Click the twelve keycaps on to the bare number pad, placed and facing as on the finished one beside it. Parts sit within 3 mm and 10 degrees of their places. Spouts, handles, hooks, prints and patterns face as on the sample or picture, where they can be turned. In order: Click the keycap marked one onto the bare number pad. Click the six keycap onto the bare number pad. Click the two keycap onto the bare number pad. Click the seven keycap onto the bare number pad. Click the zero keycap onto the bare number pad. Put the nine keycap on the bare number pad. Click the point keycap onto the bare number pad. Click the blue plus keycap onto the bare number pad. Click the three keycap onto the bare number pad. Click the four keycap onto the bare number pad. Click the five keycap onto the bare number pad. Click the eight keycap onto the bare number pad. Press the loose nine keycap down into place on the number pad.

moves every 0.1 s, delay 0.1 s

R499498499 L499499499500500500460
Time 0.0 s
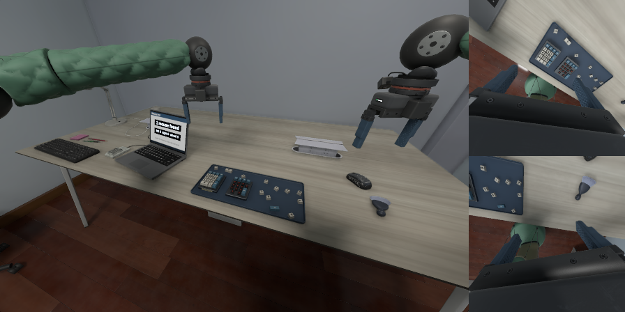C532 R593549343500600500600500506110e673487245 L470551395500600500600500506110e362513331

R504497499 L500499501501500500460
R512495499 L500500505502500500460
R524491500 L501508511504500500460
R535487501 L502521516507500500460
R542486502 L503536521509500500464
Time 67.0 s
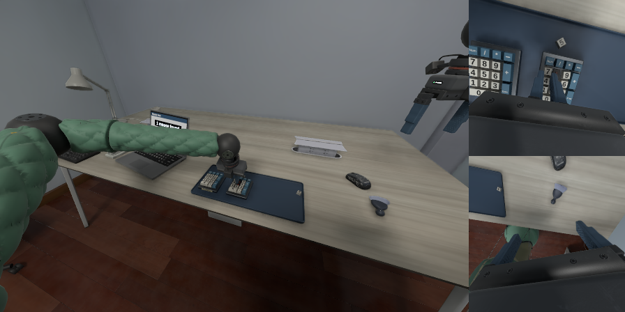C531 R623540345500600500600500506110e682504236 L498614384512595529593499464013e369542345

L499501499e504499502
L499499499499500501510
L499499499500500501509
L499499499500500500500
hold
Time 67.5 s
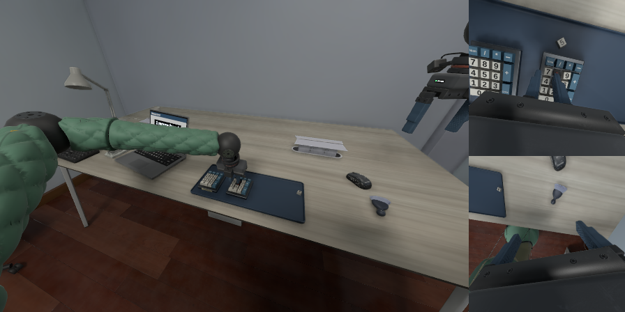C532 R623539345500600500600500506110e682504235 L498614383511596527593500464023e370540344

hold
L500495500500498500500
L502491504500494500500
L507488513500483500500
L513488522500472500504
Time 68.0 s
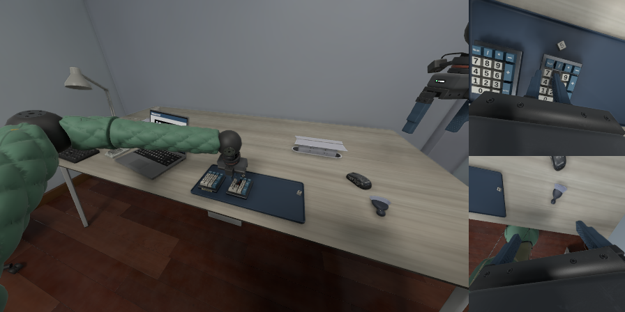C532 R623539345500600500600500506110e682505235 L499612385509596528596499471022e371540345

L516494529500464500500e541494519
L516500530501462500500
L513503524501468500500
L509503516501477500500
L503501508500488500500
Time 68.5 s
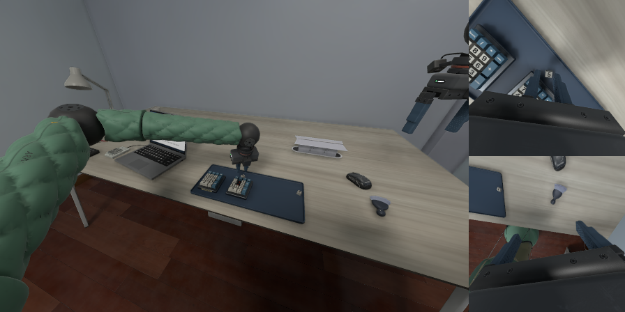C532 R622539344500600500600500506110e681504234 L506611399492596528596500530026e388538353

hold
hold
hold
L500499499
hold
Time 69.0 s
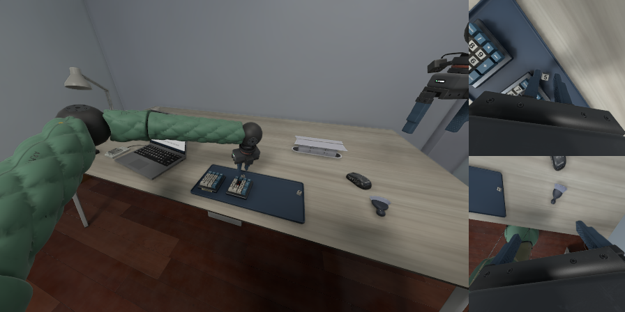C532 R622539344500600500600500506110e682504235 L507611400490596527593500536026e392538354

hold
L499500499
hold
hold
L500498499
hold
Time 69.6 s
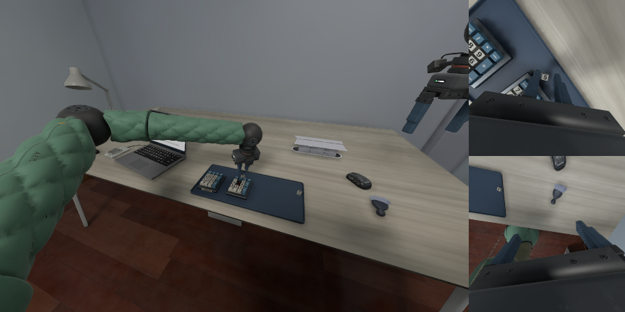C532 R622539344500600500600500506110e682504235 L507612400490596527593500536026e392539354

L499501499
L499506499501501500500
L499510499
L499512499500501500500e503507502
L499510500
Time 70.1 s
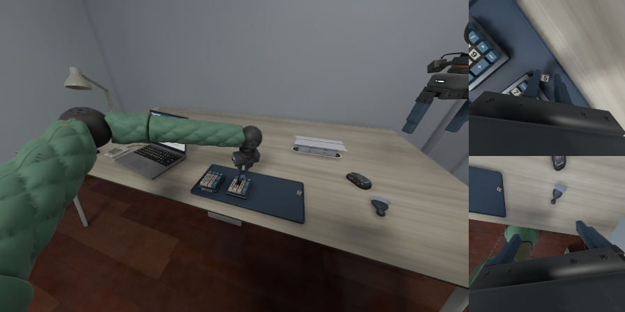C532 R622539344500600500600500506110e682504235 L507615400490595528594500535026e392540354

L499506500
L500503499500500500474
hold
hold
hold
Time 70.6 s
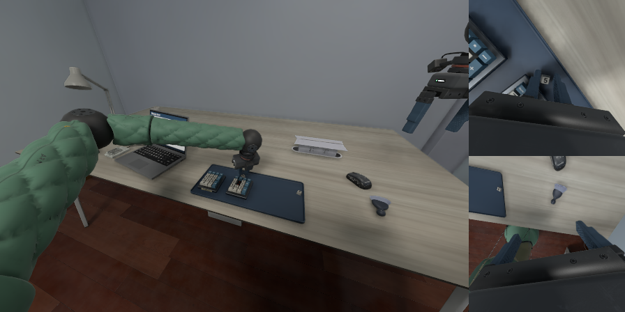C532 R622539344500600500600500506110e682504234 L507618400490596528594500534015e392541355

hold
hold
L499496499
L499491499
L498484496500503500500
L497478491500509500500
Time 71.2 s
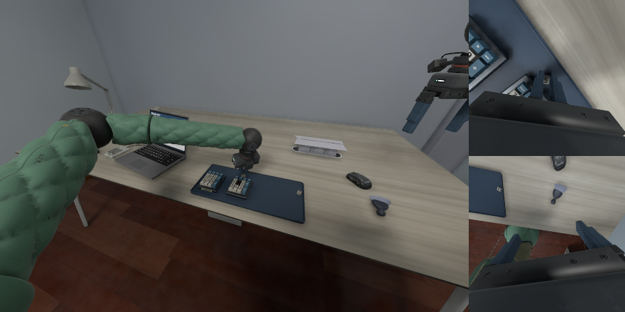C532 R622539344500600500600500506110e682504234 L507616400490596528594500534013e392541354

L495477484500518500500
L493480475500526499500e477492490
L492487469500532499500e472496488
L492496468500534500500e473503489
L493502472500530500500e479507491
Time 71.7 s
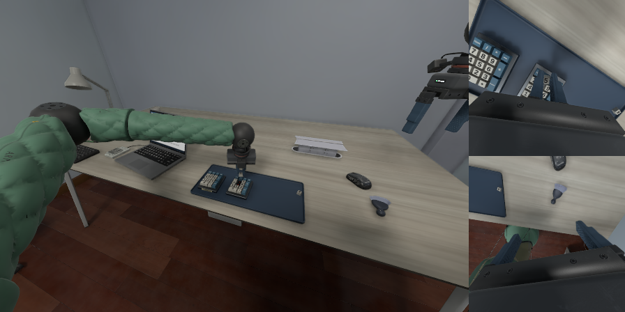C532 R622539344500600500600500506110e682505235 L504608387505595529599500486013e378537349

L495503479500522500500
L497502488500512500500
L499500494500505500500
hold
hold
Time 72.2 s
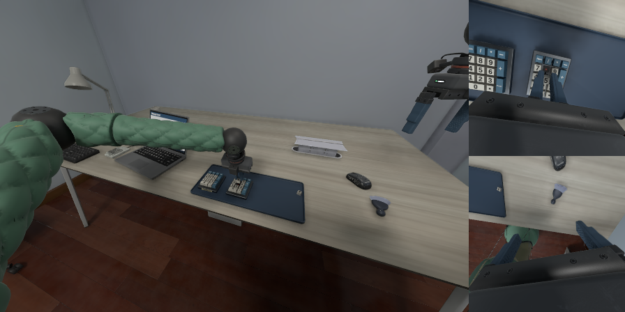C532 R622539345500600500600500506110e682505235 L503609381511595528593500464013e374538346

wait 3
L498499500
hold
hold
L499498499
hold
L499499499
L499503498
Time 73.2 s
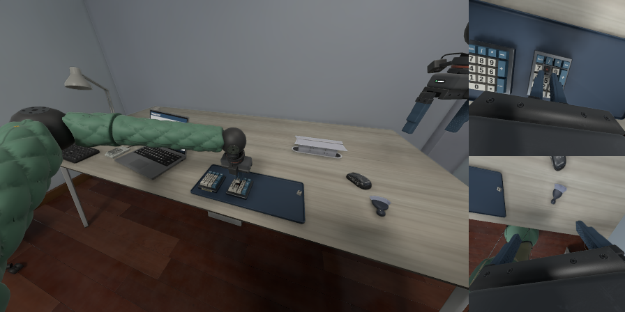C532 R622539345500600500600500506110e682504235 L502609382511595528593500464013e373538346

L499507498499500500500
L499508498
L499506499
L499503499
L499500499501500500510
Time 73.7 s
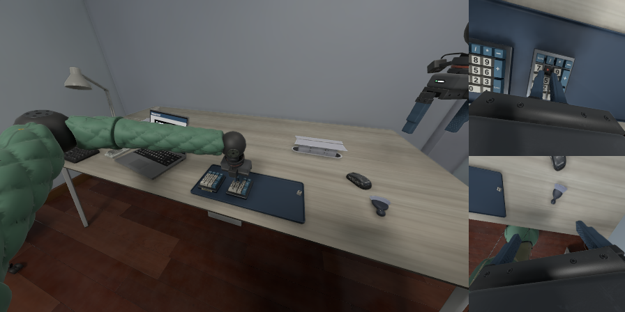C532 R622539345500600500600500506110e682504235 L502612381511596527593500464013e373540346

L499499499500500500506
L500498499500500500500
hold
hold
L499496499
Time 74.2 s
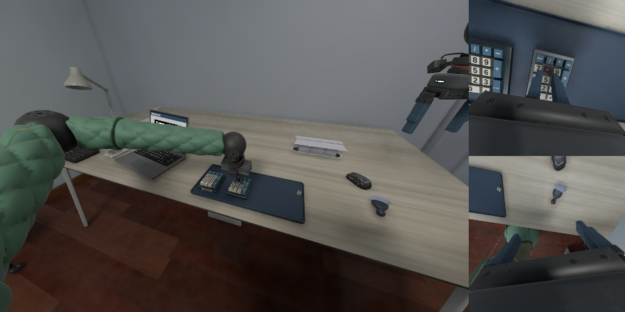C532 R622539345500600500600500506110e682504235 L502613381511596527593500465019e373540346

L499494499500500500481
L499495499
hold
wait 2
L499501499
L499504499
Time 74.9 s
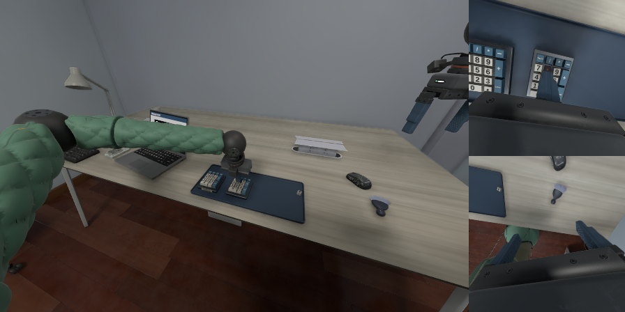C532 R622539345500600500600500506110e682504235 L502611381510596527593500465000e373540346

L499507499
L499509499
L499512499
L499516499e503509503
Le504508503
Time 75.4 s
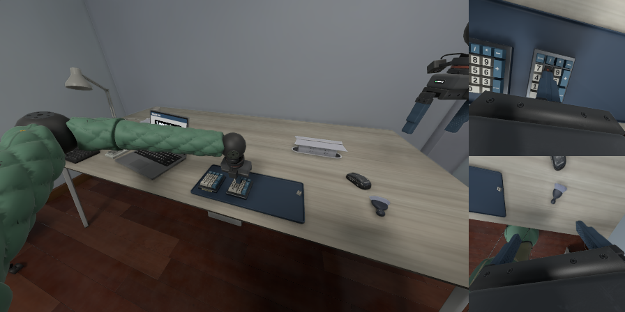C531 R622539345500600500600500506110e682505236 L502613382511595528594500465000e373541347

hold
hold
hold
L500507499
L500499499
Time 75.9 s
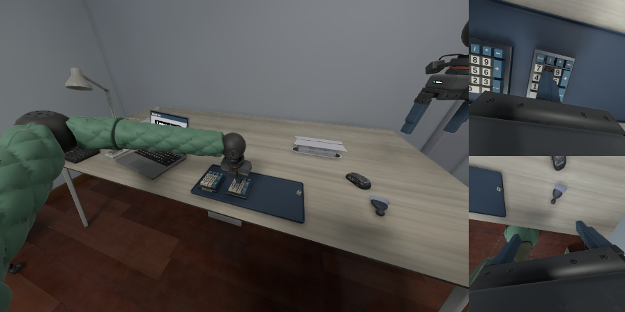C531 R623539345500600500600500506110e682504236 L502613382511595528594500465000e373541347

L502495499500499500500
L507492498500496500500
L520488495500489500500e526492512
L534487494500481500526e544490519
L547491493500473500500e561492524
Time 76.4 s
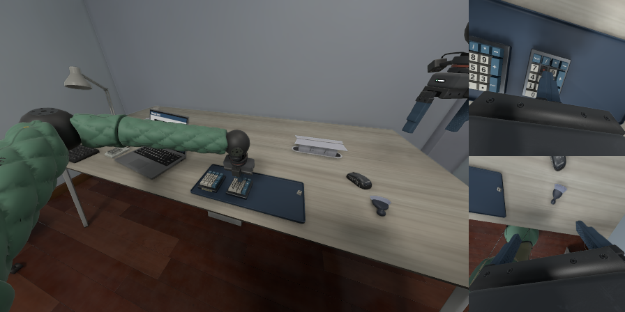C532 R623539345500600500600500506110e682504235 L506610381508596528596500472000e378538348

L553496492500469500500e571497524
L555499491501468500500e575500521
L557498490501467500500e577500517
L556498490501467499500e576504513
L557499489500466499500e577507509
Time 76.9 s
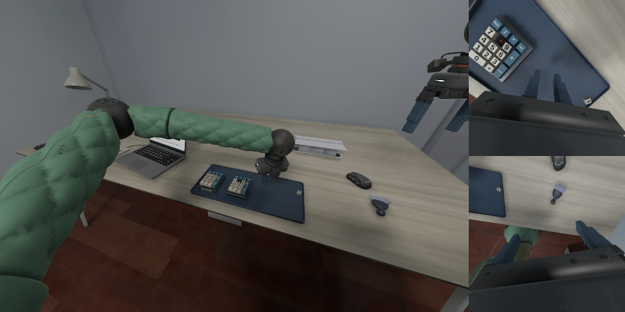C532 R622539344500600500600500506110e681504235 L533608377492596528597500526026e413535359

L555502490500468500500e573510505
L550505491500471500500e565513501
L538505493501478499500e550512499
L524504495501485499500e535509498
L510500497
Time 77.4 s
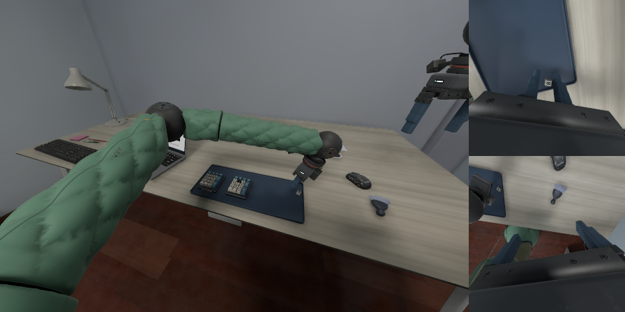C532 R622540344500600500600500506110e680504235 L560611373479596520569500572026e447539361

L502499498500498500500
hold
hold
L499504500501502500500
L499510500501503499500
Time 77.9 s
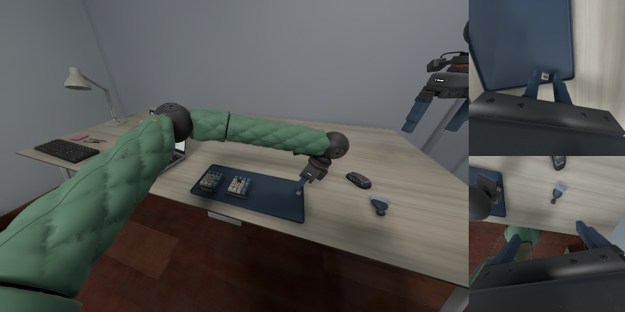C532 R622539344500600500600500506110e681504235 L563611372478596519564500576026e451539361

L499513500500503499500
L499512500500503500500
L499509499
L499505499500500500474
L499501499
